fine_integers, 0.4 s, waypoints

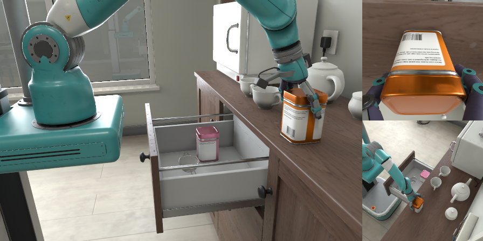R 603 -55 304, 37 3 -93, -8 100 0, 87, tips 0 -51 122, 10 51 123, -10 50 123. Camera 233 -644 514, 13 93 -34, 99 -15 -3
60255,-5505,30446,-1100,27545,199,8745,0,-5127,12209,967,5117,12334,-967,4999,12313

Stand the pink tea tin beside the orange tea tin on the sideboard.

57065,-4515,36669,-1100,27535,196,9521,0,-5522,12198,967,5373,12336,-967,5393,12314
